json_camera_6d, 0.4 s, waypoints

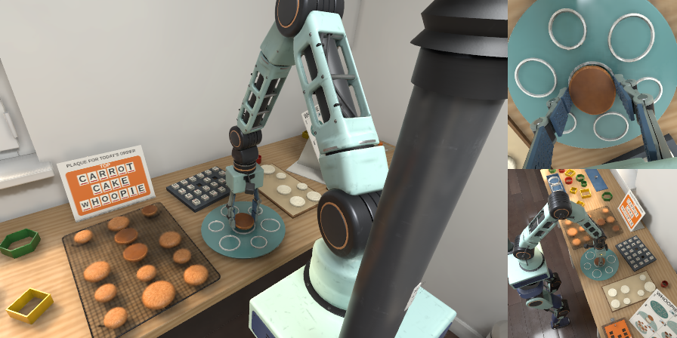R -32 153 930, -3 86 51, -89 20 -40, 64. Base. Camera 647, 3 -86 -50
{"arm": {"position": [-0.032, 0.153, 0.930], "rotation": [0.446, 0.470, -0.762, -0.895, 0.201, -0.399], "gripper": 0.064}, "base": [0.000, 0.000, 0.000]}

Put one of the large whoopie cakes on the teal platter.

{"arm": {"position": [-0.032, 0.160, 0.935], "rotation": [0.446, 0.471, -0.761, -0.894, 0.201, -0.399], "gripper": 0.084}, "base": [0.000, 0.000, 0.000]}
